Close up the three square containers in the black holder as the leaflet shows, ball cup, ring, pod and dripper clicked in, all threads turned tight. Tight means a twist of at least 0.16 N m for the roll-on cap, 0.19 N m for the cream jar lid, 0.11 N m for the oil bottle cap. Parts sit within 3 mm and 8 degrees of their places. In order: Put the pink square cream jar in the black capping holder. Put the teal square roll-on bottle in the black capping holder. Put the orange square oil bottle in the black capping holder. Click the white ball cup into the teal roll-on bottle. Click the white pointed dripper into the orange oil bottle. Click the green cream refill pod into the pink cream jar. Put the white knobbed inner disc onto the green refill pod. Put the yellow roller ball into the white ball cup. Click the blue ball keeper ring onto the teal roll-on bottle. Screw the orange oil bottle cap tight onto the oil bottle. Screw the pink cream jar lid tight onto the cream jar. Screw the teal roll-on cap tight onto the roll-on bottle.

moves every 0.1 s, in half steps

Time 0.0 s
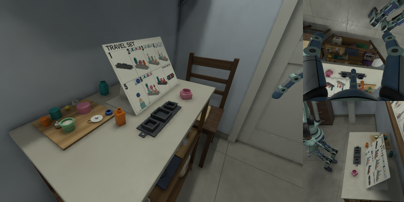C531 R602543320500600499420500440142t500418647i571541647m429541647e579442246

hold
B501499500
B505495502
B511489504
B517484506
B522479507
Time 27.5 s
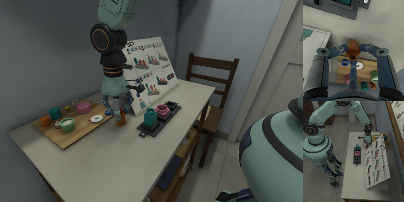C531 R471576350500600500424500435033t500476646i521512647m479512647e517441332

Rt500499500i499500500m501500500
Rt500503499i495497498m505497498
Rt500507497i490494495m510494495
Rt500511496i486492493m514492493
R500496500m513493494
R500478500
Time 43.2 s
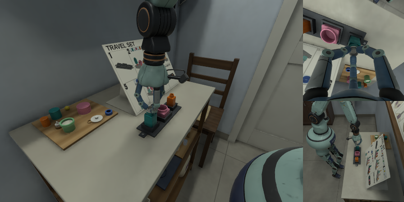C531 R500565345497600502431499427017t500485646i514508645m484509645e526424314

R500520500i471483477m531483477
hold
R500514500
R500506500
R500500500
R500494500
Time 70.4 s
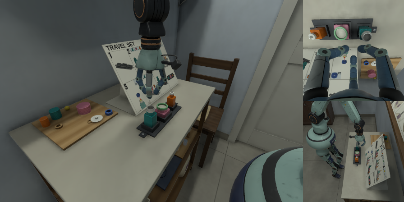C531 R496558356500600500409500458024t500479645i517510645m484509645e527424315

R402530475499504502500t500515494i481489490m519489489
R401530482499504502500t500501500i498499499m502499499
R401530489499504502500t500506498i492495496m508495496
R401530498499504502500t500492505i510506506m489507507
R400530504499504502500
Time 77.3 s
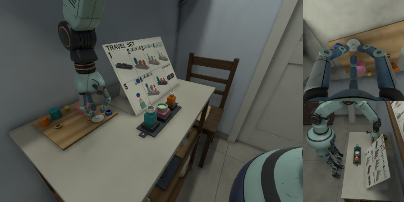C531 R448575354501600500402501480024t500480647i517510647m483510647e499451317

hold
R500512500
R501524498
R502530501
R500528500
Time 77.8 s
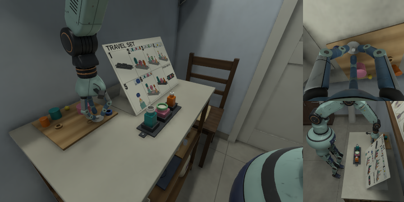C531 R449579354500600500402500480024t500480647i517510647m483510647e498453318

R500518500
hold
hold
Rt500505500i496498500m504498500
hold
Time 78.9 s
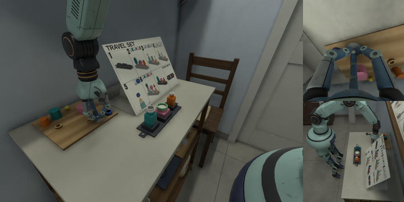C531 R449581354500600500402500480009t500488647i510506647m489506647e497455319

Rt500506497i494496496m508496496
hold
R503490499
R504472497m506496497
R520456488i494497497
R548452472m506495496
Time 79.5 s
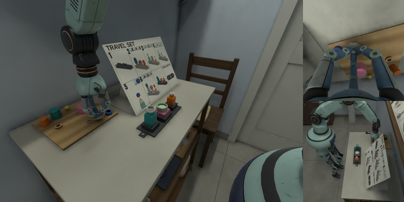C531 R450576353500600501402500480007t500489646i510506646m490506647e499450317

R575456473
R593466490
R603472509498500499500
R603474520
R602472527
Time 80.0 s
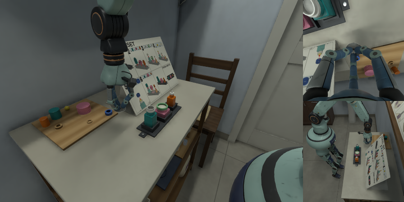C531 R475567352499600500402499480007t500489646i510506646m490506646e513434316

R600472526
R600474526
R602474527
R598484525
R594502524
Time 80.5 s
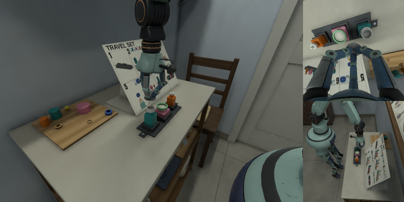C531 R502560359499600500402499480007t500489646i510506646m490506646e529425318

R569522520
R534538509
R508536502
R500518500
hold
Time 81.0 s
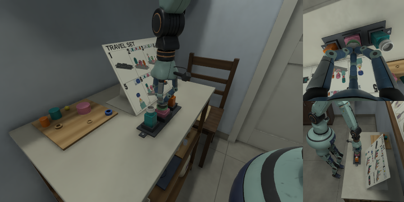C531 R511567361500600500402500480007t500489646i510506646m490506646e531428323

hold
hold
R499508502
R499514502
R499518502
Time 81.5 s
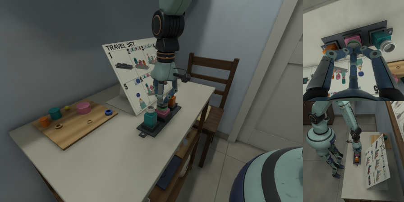C531 R511568362500600500402500480007t500489646i510506646m490506646e531429324

R500516500
R500510500
R500504500
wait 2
Rt500503499i497498499m503498499
Rt500499500i499500500m501500500
Rt500498500i502501500m498501500
Rt500496500i504502500m496502500
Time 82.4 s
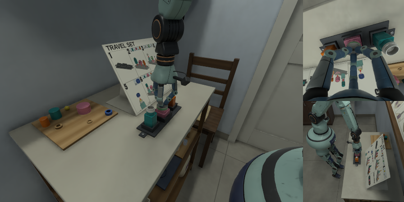C531 R511570362500600500402500480010t500487646i511506646m488507647e530430325

Rt500493500i506503500m494503500
Rt500492500i506504500m494503500
Rt500493500i506504500m494503500
hold
Ri502501500m498501500
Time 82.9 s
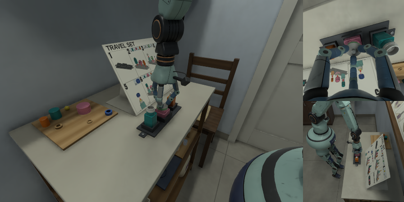C531 R511570362500600500402500480026t500479646i518510646m482510646e530430325

Rt500504499i495497499m505497499
Rt500507498i492495497m508496497
Ri493496498
hold
R500488500t500501500i499500500m501500500
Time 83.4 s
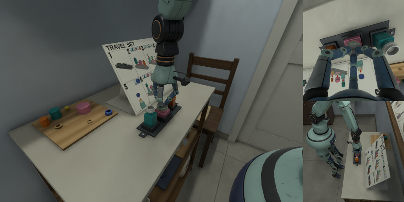C531 R511571362500600500402500480012t500485644i511506644m489507643e530431326

R498468499t500496501i504502501m496502502
R481450497500496500500t500493502i508504502m492504503
R453438490501490503500t500492502i509505503m491505503
R425452483501484503500
R404480479502478501500i503502501
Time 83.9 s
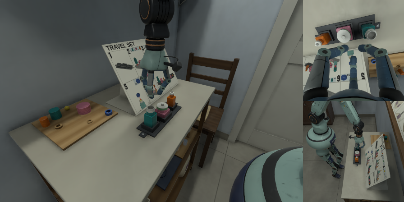C531 R499558359499600501404499471030t500477647i520511647m480511647e530424317

R394502478502476501500
R393510479503476504500
R393508482502476505500
R390508487503476504500
R393508496503476504500
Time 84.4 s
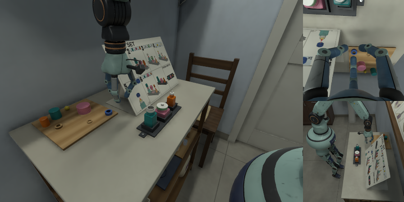C531 R469560354497600503413499450031t500476647i520512647m479512647e516431314

R392510502503476504500
R389510510504474505500
R394508519504474505500
R394508526504476505500
R397508532504478505500
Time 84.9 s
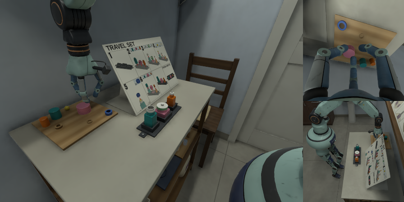C531 R440563358493600505427498431031t500476647i520512647m479512647e502445315

R396508539504476505500
R397508541505476503500
R403518540505478503500
R409534536505478503500
R436546529504484502500
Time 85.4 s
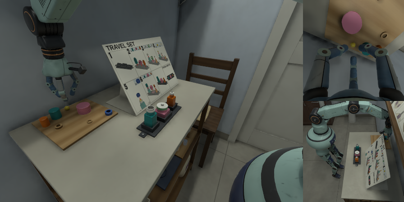C531 R414568368491599506444500417031t500476647i520512647m479512647e489473319

R469552515
R490540506
R499518502
R502504501501500503500
hold
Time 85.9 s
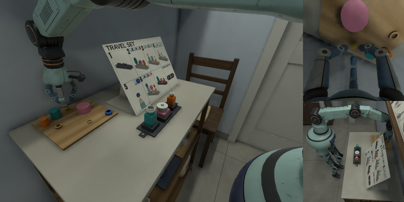C531 R411575369490599506445500417031t500476647i520512647m479512647e487484320

hold
R499500502
hold
hold
R498514499
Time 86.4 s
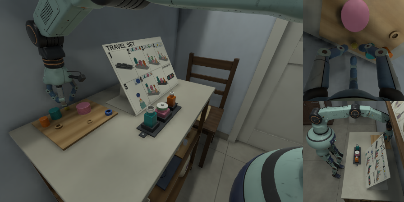C531 R411575369490599507445500417031t500476647i520512647m479512647e487484320

R497528501
R497534501
R498530499
R500518500
R500506500
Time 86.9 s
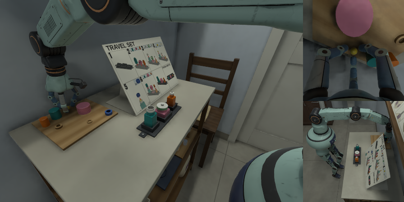C531 R411582369490599506445500417031t500476647i520512647m479512647e486491320

hold
hold
Rt500505500i495497500m505497500
hold
Rt500505500i495497500m505497500
Rt500505500i495497500m505497500
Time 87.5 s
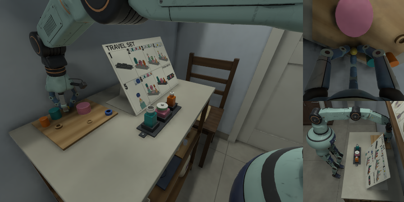C531 R411582369490599506445500417020t500482647i515509647m484509647e486491320

Rt500505500i495497500m505497500
Rt500505500i495497500m505497500
Rt500503498i496498497m504497497
Rt500505497i492495495m508495495
R500498500
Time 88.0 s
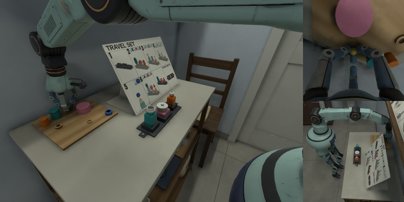C531 R411582369490599506445500417016t500484647i513507647m486507647e486491320

R500480500i493496496m508496496
R506460497
R530444487
R558440473499500497500
R580456462497500496500
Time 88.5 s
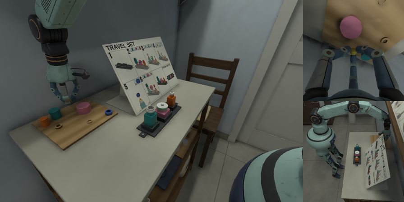C531 R417571366490599507445500417015t500484647i513507646m486508647e489471319

R592474457496500495500
R598482456
R597482457497500494500
R600482459
R600484464497500494500
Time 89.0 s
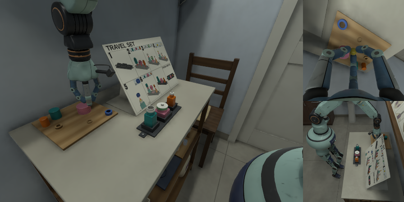C531 R446565354493600505445500416015t500484647i513507646m486508647e501444315

R600484468
R601484471496500495500
R602484477496500495500
R604484482497500494500
R604484485497500494500
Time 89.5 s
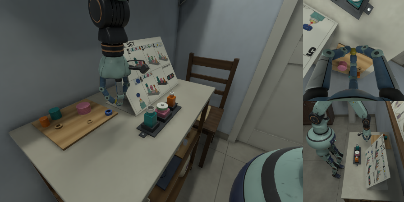C531 R474560348496600502445500416015t500484647i513507646m486508647e515429311

R605484487497500494500
R605484487
R600486489497500496500
R570498493497500496500
R543510496497500496500
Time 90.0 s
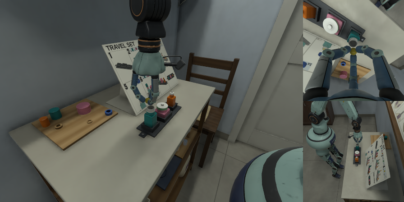C531 R497557345498600501445500416015t500484647i513507646m486508647e528420309

R519510499
hold
hold
hold
R500510500
R499520502
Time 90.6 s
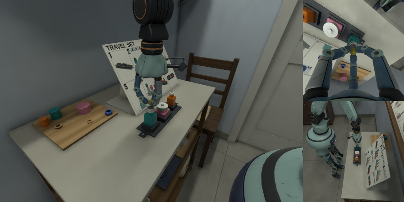C531 R500558345500600500445500416015t500484647i513507646m486508647e528421311

R499522502
R499520502
R500512500
Rt500506497i494497497m507496496
hold
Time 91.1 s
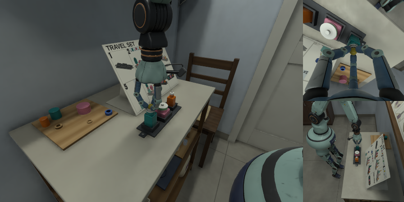C531 R500563345500600500445500416015t500484647i513507646m487507647e526423313

hold
Rt500503499i497498499m504498499
Rt500500501i500499500m500500501
Rt500498500i502501500m498501500
Rt500496500i504502500m497502500
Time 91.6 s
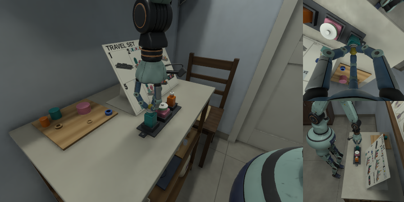C531 R500563345500600500445500416017t500483647i514507647m486508647e526423313

Rt500494499i505503500m495503499
Rm495503500
Rt500498500m497502500
Ri501501500
hold
hold
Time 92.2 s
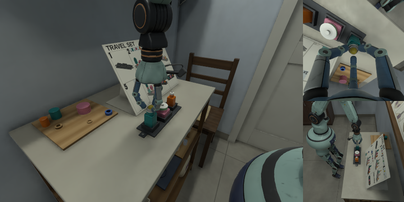C531 R500563345500600500445500416029t500478647i519511647m480511647e526423313

R500482500t500494500i505503500m495503500
R494464499
R464468499t500496500
R432486499
R411510499
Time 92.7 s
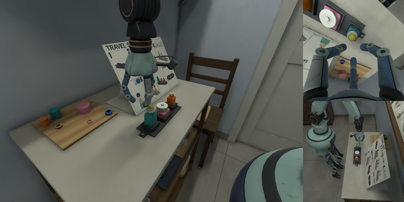C531 R490558345500600500445500416040t500472647i524514647m476514647e525422310

R404528500
R403538501
R405538507
R412540527
R425538550
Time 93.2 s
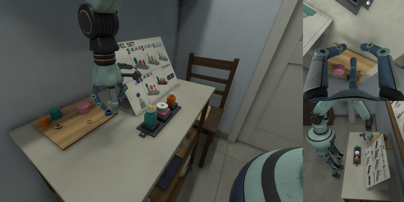C531 R465568348501600500445500416040t500472647i524514647m475514647e509435313

R444536572
R462530582
R478530565
R489528537
R496518516
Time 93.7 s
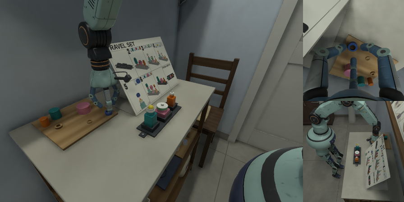C531 R457576363500600499445500416040t500472647i524514647m475514647e503451323

hold
R502500501
hold
R500502500
R500512500
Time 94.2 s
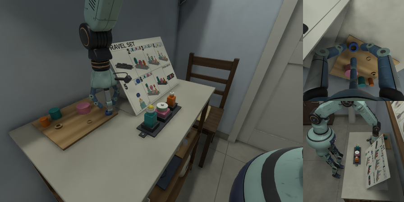C531 R457576363500600500445500416040t500472647i524514647m475514647e503451323

R498524499
R499530502
R499528502
R500518500
hold
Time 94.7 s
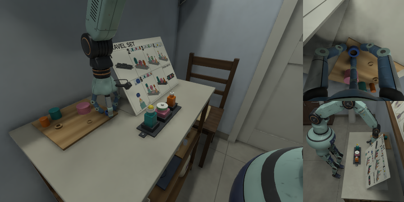C531 R457583364500600500445500416040t500472647i524514647m475514647e501456325

hold
hold
Rt500505500i496498500m505497500
hold
Rt500505500i496498500m505497500
Rt500505500i495498500m505497500
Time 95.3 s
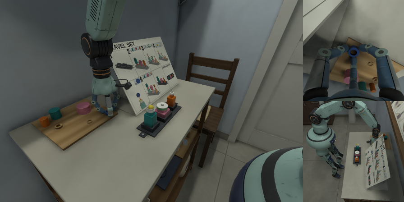C531 R456582363500600500445500416031t500477647i521512647m480512647e501456325

Rt500505500i496498500m505497500
Rt500501500i498499500m501500500
Rt500503498i496497497m505497497
Rt500507496i491495495m509495495
R501490498t500507497
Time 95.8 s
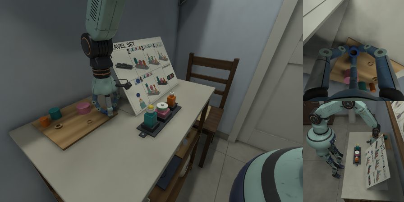C531 R457582363500600500445500416026t500480646i518511646m482510646e501455325

R501470498
R507450483
R515438456
R528440433i493495497
R542454420
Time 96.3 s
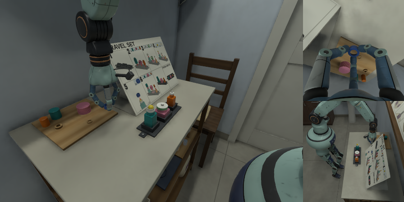C531 R461568353499600500445500417025t500480646i518510646m483510646e506442318

R562464429
R582464454
R594462479
R600464493
R600464501
